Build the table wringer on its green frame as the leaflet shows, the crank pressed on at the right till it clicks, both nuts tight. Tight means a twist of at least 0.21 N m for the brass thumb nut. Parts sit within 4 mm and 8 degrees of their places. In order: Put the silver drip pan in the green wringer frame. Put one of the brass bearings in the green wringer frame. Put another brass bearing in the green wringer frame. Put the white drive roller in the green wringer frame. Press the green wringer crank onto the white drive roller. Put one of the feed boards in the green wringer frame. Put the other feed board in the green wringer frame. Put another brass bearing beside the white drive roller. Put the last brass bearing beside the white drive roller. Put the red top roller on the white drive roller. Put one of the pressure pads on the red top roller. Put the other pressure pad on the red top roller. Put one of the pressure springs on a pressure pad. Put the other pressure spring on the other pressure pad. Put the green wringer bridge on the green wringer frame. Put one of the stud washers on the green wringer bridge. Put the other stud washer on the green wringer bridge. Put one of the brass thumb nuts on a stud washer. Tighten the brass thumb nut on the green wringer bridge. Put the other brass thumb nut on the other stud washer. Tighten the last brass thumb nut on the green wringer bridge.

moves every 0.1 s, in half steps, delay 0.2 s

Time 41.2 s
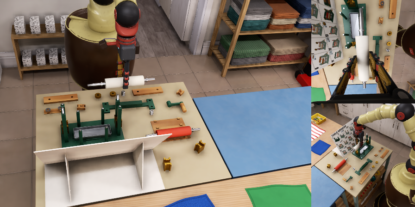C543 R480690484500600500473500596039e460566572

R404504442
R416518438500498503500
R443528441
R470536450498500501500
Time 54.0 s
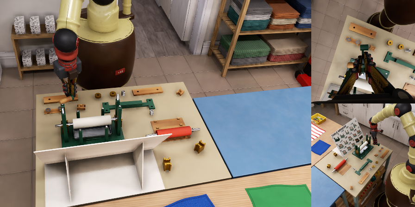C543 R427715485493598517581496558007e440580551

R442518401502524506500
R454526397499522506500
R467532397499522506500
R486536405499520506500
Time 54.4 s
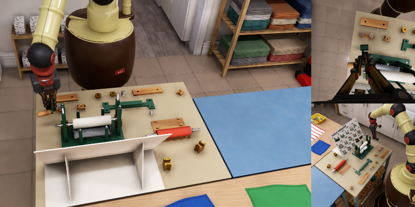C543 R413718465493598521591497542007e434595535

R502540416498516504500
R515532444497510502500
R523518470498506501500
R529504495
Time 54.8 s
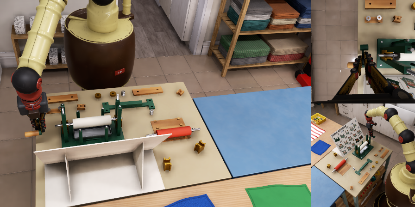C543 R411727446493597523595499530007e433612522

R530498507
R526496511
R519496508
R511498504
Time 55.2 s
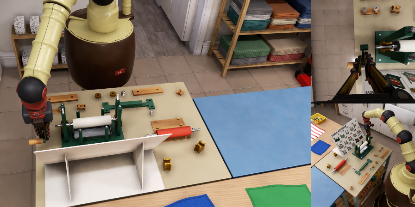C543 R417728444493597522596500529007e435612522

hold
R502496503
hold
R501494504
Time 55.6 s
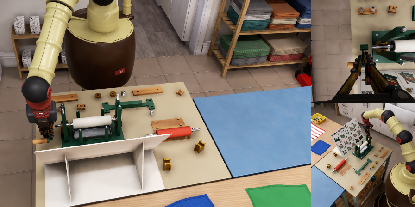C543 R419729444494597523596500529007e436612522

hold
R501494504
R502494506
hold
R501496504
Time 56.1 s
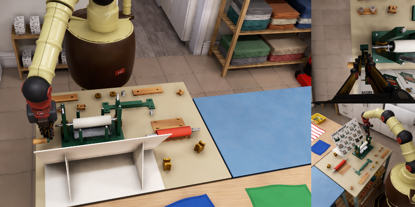C543 R419728445494597522596500529007e436612522

hold
hold
R502496503
R505496504498500501500
R509494506
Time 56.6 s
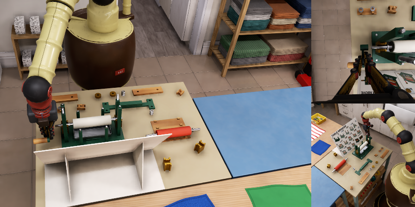C543 R419728445494597522596500529007e436612522

R512494506
R510494507
R509496506
R509496506
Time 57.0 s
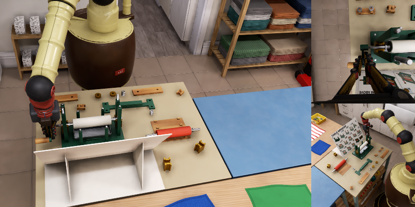C543 R421728445493597522596500529007e438611523

R512496506
R513496508
R513496508
R512496506
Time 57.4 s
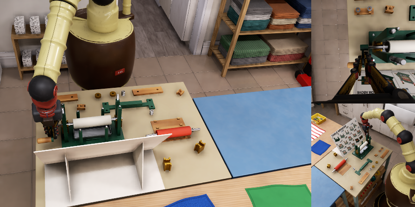C543 R423728446493597522596500529007e439610523

R510498507
R510498507
R512498506
R509498506
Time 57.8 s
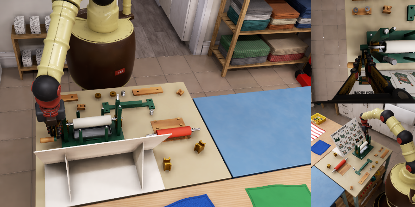C543 R425728446493597522596500529007e440610523

hold
R504498505
hold
hold
R500498503
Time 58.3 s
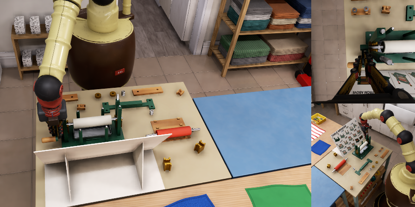C543 R426728447493597522596501529007e440609523

R494498502
R491498502
R490498500
hold
hold
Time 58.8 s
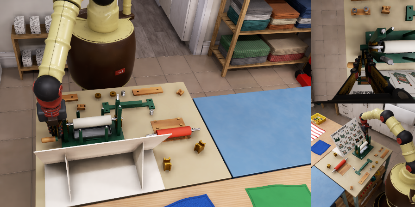C543 R426728447493597522596500528007e440610523

R498498501
R500498503
R501498504
hold
hold
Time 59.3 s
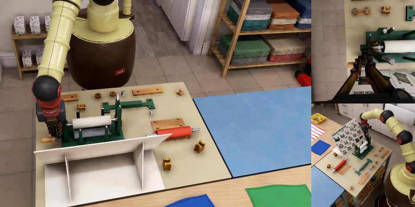C543 R425728446493597522596500528007e440610523

R500498503498500501515
R500498503498500501506
hold
hold
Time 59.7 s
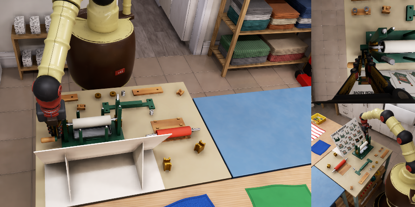C543 R425728446493597522596501528007e440610523

hold
hold
hold
hold
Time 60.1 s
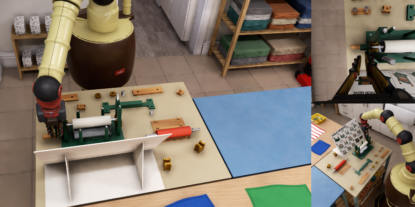C543 R425729446493597522596501528013e440610523

hold
hold
hold
hold
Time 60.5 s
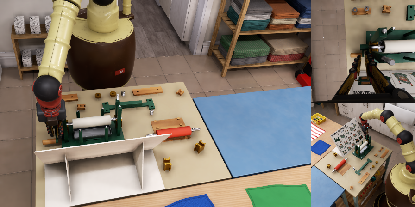C543 R425729446493597522596501528013e440610523

hold
hold
hold
hold
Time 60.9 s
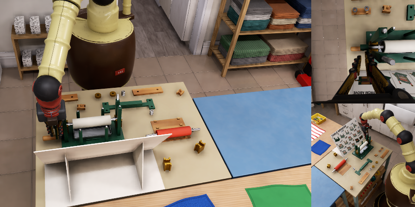C543 R425729446493597522596501528013e440610523

hold
hold
hold
R501468504
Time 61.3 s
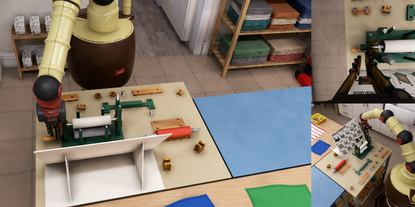C543 R425729446493597522596501528013e440610523

R501438504
R501412502
R501406504
R500404503
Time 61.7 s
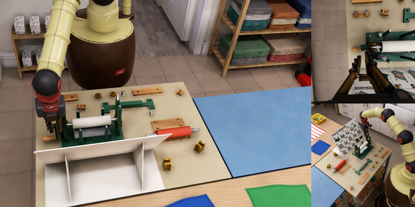C543 R426719447493597522596501528013e440604526

R500406503502498499540
R500408503502498499540
R499410506499496498540
R495438534499488496540
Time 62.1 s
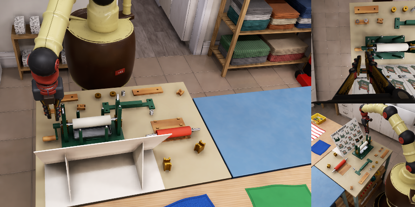C543 R425699447493597522596500529013e441596531

R488468564500476493540
R483504590498462491534
R482526599497452490500
R483542603496444488500
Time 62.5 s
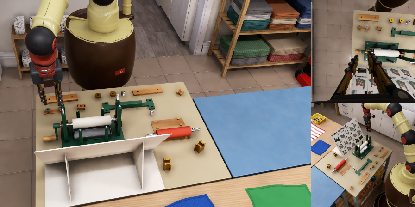C543 R423692457494598519589497545040e440585542

R482546599496442488500
R484550595494440489500
R483552590494438489500
R485554589496438491500
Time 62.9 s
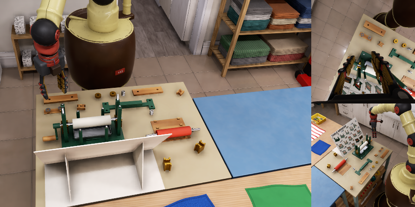C543 R420703478495599513563493577057e438576555

R484556588494438492500
R485560586494438492500
R485564586492438493500
R485568586494442495500
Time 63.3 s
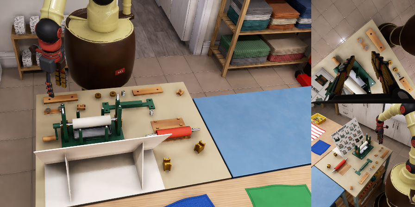C543 R417715495497600507523494597057e436573564

R484570582495446496500
R488570570495454496500
R492566556496462498500
R495550536497474500500
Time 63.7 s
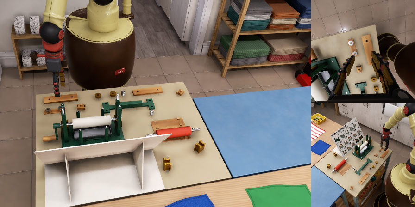C543 R414731512499600502484498599057e432575566

R497532520498486501500
R500514507498494501500
hold
hold
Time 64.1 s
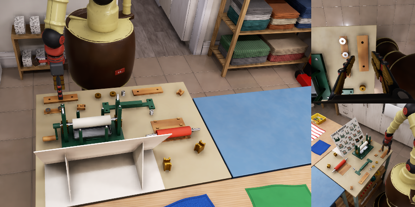C543 R413739516499600500471499596057e430579564

hold
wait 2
R498498501
R500498500
hold
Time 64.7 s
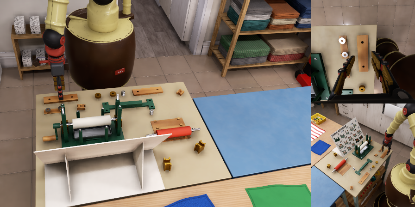C543 R413739516499600500471499596057e430579564

hold
hold
R500514503
R500530503499500498474
R500532503
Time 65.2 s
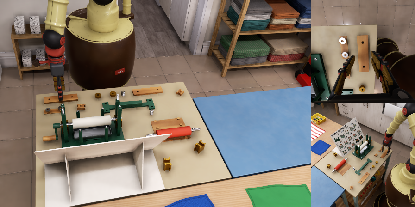C543 R413740516499600500471500596057e430579563

R498520501
R501508504
hold
hold
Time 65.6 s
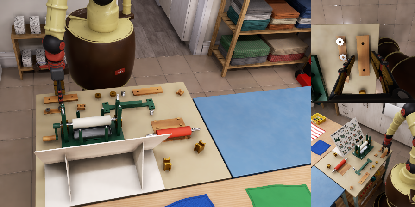C543 R413746516500600500471500596050e429583559

hold
hold
R500472500
R506444495
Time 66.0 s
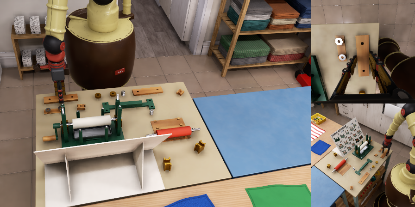C543 R413746516500600500471500596039e429583559

R523422480
R540418467
R552422453500502500500
R561430444
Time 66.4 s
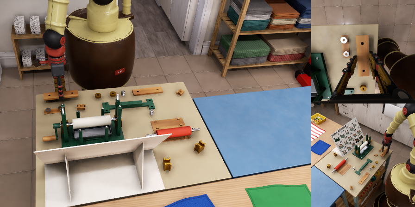C543 R416735513499600499471500596039e434575566

R564438439
R566444438
R569450438500502497500
R572454436
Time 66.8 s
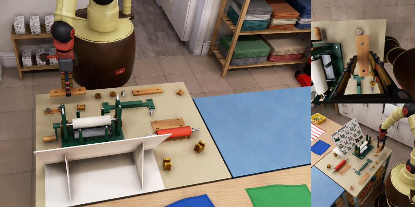C543 R429721501499600500472500596039e441572568

R575460433
R573470434
R567488439
R555506451499502498500
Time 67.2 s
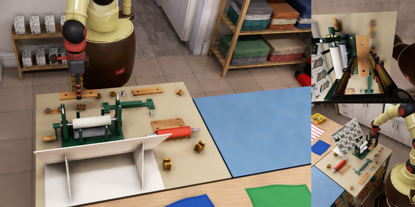C543 R444713487499600500472500596039e448573563

R535520471
R514524489
R503522500
R498516504
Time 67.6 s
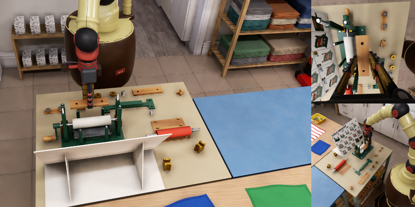C543 R454715478499600500473499596039e451577556

R500508503
hold
hold
hold
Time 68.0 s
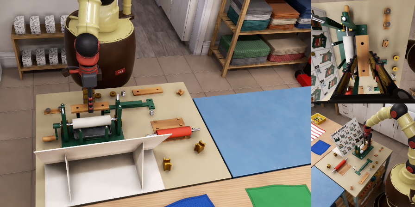C543 R453719478500600500473500596039e451578555

hold
R501498504
R501500504
R501504504
R500506503
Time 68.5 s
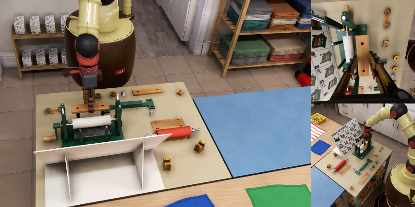C543 R454719478500600500473500596039e451578555

R500506503
R500506503
R500506503
R500506503
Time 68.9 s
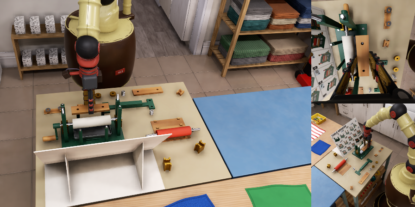C543 R453721478500600500473500596039e451579554

hold
hold
hold
R501498504500500500515
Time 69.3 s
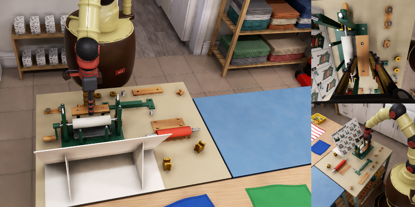C543 R453722478500600500473500596039e451580553

R501498504500500500508
hold
R500496503
hold
hold
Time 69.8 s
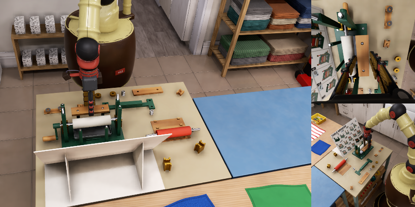C543 R453722478500600500473500596050e451580553

hold
hold
R501472504500500500510
R507448510
R526442531
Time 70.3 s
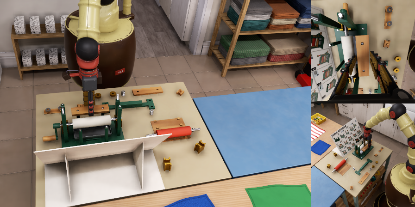C543 R453721478500600500473500596047e451579554

R548458557
R568478576
R577494585500498500500
R578508589
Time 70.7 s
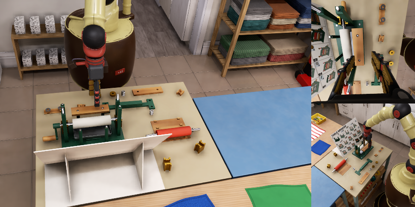C543 R462712488500600499473500596057e455572565

R576514588
R575518586
R576522588502498499500
R575526586
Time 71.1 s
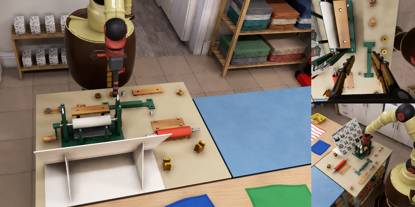C543 R479715505499600499472501596057e461569574

R575530586
R572534586
R572536586502498499500
R572542581
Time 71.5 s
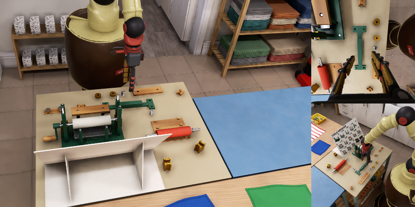C543 R495722523499600499472501596057e468569580

R569548578
R559554568
R547552555
R527542535
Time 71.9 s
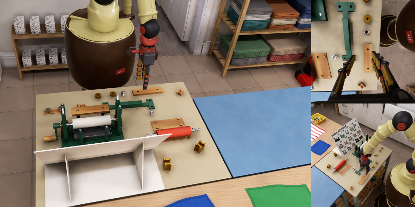C543 R509732538498600499471500596057e478572581

R512530516
R501514504
R498504501
hold
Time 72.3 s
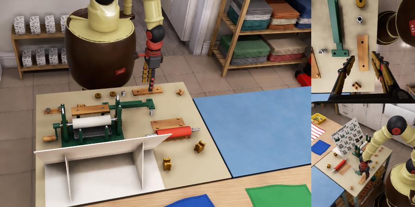C543 R513739543499600500471500596057e483576579

hold
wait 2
R496498498
hold
hold
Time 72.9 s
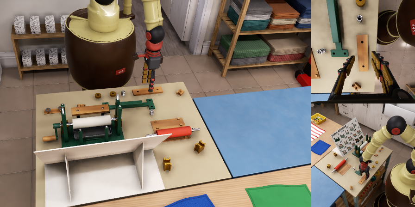C543 R513739543499600500471500596057e483576579

hold
R497514500
R497530500500500500474
R496534501
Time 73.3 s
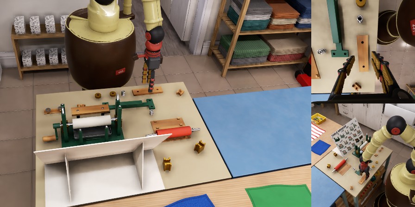C543 R513739543499600500471500596057e484577578

R497522500
hold
R497500502
hold
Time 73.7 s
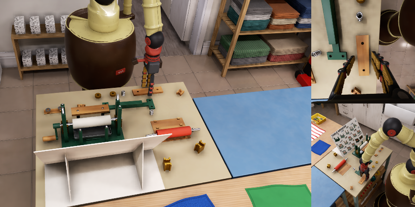C543 R513746542499600500471500596053e486581575

hold
hold
R498468497
R496438495
